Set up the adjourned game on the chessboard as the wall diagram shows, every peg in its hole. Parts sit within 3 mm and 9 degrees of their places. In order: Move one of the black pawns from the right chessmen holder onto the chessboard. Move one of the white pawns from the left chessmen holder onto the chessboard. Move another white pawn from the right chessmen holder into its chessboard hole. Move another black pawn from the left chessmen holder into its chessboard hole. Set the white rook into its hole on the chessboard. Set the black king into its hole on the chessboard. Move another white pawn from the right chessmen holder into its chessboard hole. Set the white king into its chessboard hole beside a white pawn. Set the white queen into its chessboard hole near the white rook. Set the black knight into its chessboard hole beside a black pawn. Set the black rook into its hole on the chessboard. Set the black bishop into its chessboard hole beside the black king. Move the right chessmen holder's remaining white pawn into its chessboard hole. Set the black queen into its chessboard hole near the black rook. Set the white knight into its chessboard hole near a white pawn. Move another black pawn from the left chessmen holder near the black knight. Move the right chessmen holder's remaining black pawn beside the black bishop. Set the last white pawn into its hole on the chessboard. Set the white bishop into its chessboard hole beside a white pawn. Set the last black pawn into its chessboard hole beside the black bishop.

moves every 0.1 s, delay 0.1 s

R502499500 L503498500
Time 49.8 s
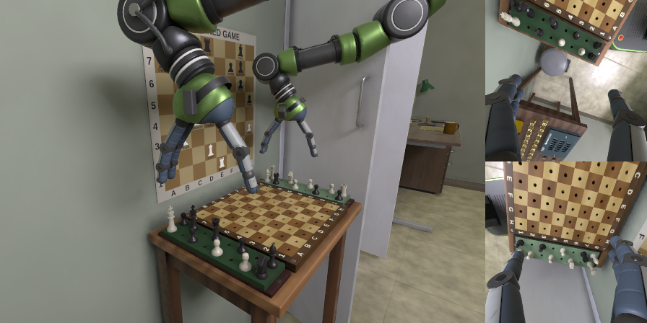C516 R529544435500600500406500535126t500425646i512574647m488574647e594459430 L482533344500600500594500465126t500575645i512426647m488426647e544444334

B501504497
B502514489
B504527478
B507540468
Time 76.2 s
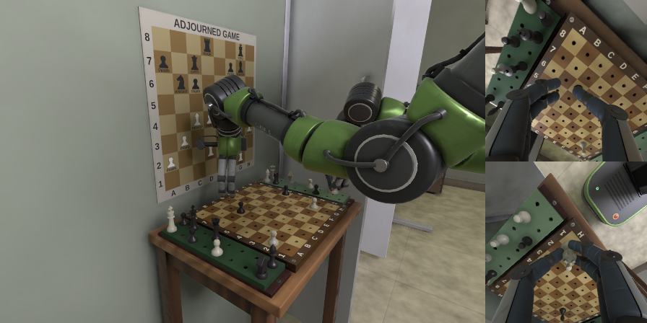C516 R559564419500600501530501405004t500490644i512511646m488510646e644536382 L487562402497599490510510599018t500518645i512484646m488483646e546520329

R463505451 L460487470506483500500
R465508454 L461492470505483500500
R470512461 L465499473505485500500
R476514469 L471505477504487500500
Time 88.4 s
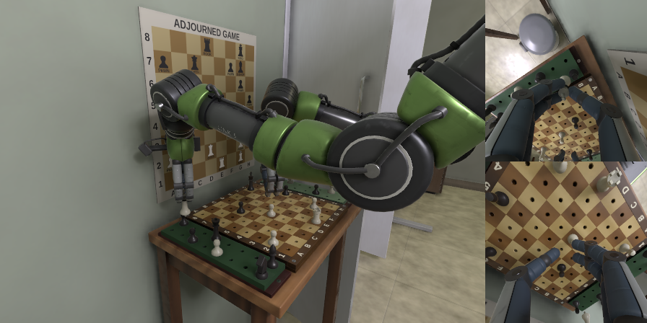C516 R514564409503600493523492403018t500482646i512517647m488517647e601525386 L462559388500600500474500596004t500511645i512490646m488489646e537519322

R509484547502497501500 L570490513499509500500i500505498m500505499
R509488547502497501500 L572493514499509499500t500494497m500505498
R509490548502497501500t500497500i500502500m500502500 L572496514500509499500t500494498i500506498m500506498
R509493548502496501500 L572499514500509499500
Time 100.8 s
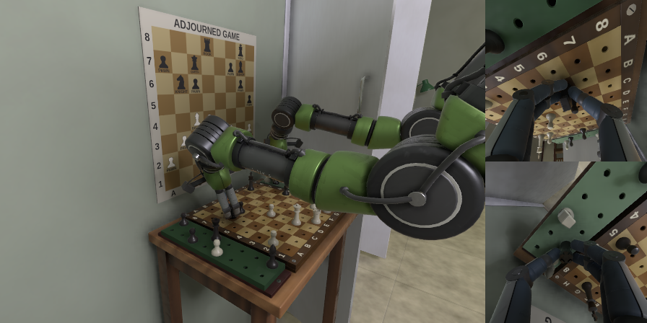C516 R525574462500600500522500402014t500484645i512515646m488515646e604524403 L488576400525595520463490592005t500512645i512493644m488487647e548525318

R500494501i500496500m500496500 L502495499t500504500i500494502m500497500
R501487500t500503499i500498500m500499500 L502489499i500493502
R500479499t500505498i500496499m500497499 L502478499i500492503
R499472497t500503498m500499499 L502466497500501500500
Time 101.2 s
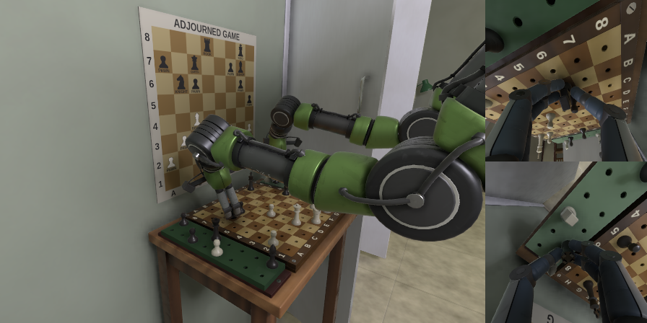C516 R524573462500600500521500402007t500488645i512513647m488511646e604524404 L488575400525595520463490592012t500515645i512488645m488484647e548526318

R493464492t500503499m500498499 L506457489499503502500t500501501
R486459486i500495498 L510453479497507504500t500501501
R472461475t500504499m500497499 L518458464495511506500t500501501
R461468464i500495498 L524467452493515509500t500501500i500499500
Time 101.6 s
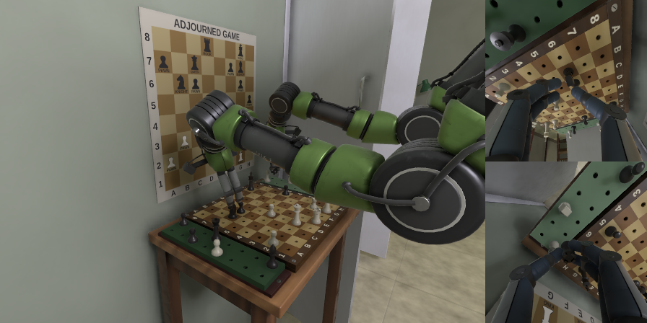C516 R522562460500600500522500402005t500489645i512512647m488511646e602523404 L490563397523596518466491594015t500517646i512484646m488483647e549526318

R451481455 L529479443491518510500t500501500
R446493450i500495498 L531489438491520511500i500499500
R445506449 L532498436490520512500t500501500
R445515450 L532504436490520512500
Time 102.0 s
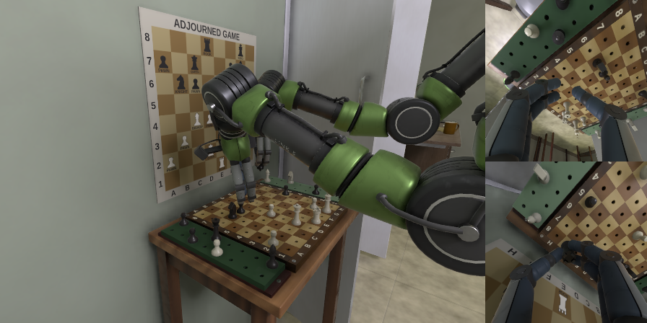C516 R510556449500600500521500402005t500489645i512512646m488510646e593518401 L497556383516598508482495598017t500517646i512484646m488483647e556530311

R449522454t500504498i500494498 L531509439490519511500
R454526458t500505498m500497499 L529513444491518510500
R463527465t500506498i500493497 L524517453492515509500
R472526473m500496499 L519518463494512507500
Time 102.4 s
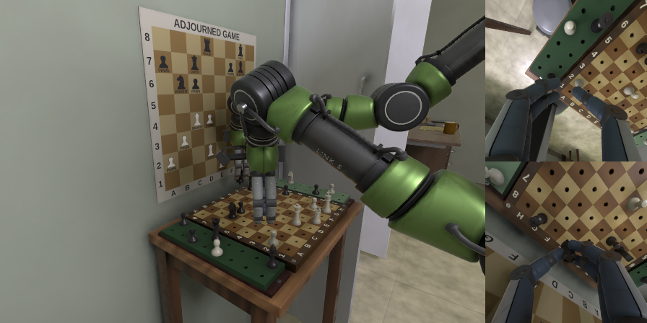C516 R492563432500600500521500402004t500489644i512511646m488510645e582510396 L507559362503600494504505600018t500518646i512483646m488483647e568535301

R482521482 L513517476496508505500
R490516490t500506498i500493497 L508514486
R496510495
Rt500504499i500494498m500499500 L503504497499501500500
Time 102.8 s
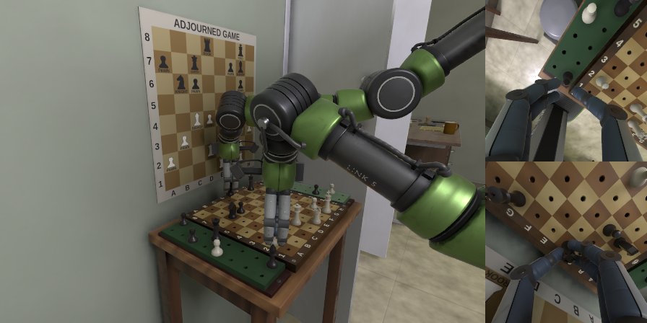C516 R486570426500600500521500402003t500490645i512511646m488509646e575503394 L511564354497599490512510599018t500518646i512483646m488483647e577536295

hold
hold
Ri500495498 L501500500
Rt500503498
hold
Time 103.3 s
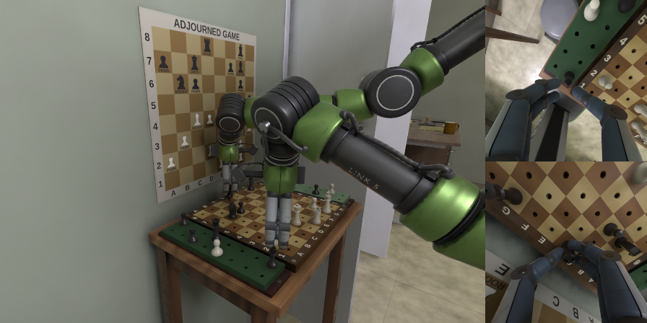C516 R486571426500600500521500402004t500489645i512511646m488510646e574502394 L512565353497599489513511599018t500518646i512483646m488483647e577536295

Rt500502499m500499499
R502499500t500503499
Rt500504499
R502499501
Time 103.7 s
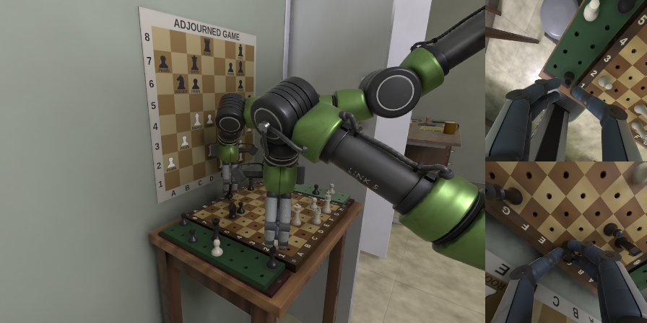C516 R486571426500600500521500402004t500489645i512511646m488510646e574502394 L511565354497599489513511599018t500518646i512483646m488483647e577536295

hold
Rm500498500
Ri500494498
hold
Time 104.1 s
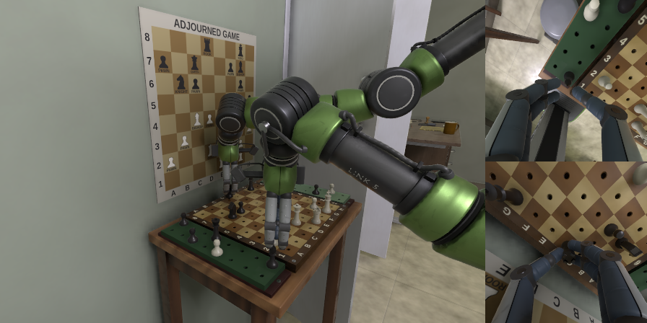C516 R486571426500600500521500402004t500489645i512511646m488510646e574502394 L511565354497599489513511599018t500518646i512483646m488483647e577536295

hold
R502501500498500501500 L502508501
R502504501497500502500 L502516501
R502507502 L502523501
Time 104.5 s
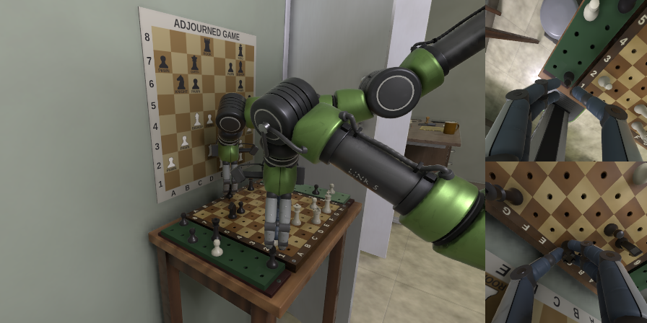C516 R486571426500600500521500402004t500489645i512511646m488509646e574502394 L511566354497599489513511599018t500518646i512483646m488483647e577536295

R502510501i500495498m500499499 L501524500t500499500m500501500
R502512501 L501521500t500496499i500502500m500503499
R502514500t500503499i500496499 L501515500t500496500i500503500m500504500
R502514500t500501500i500498500m500500501 L501509501t500495500i500505500m500505500
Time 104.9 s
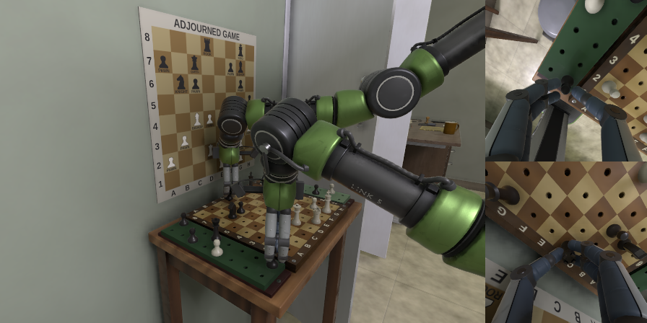C516 R486573427498600498522498402004t500489645i512512646m488509645e575502395 L512573354497599489513511599015t500516645i512484646m488485646e579536293

R502512501t500499500i500501500m500501500 Lt500496500i500505500m500504500
R502506500t500497500i500501499m500502500 Lt500498499i500501499m500502499
R503502499t500496500i500502499m500503500 L501499501t500495498i500504499m500504499
R503495498t500495500i500503500m500504500 L501494501t500499500i500501500m500501500
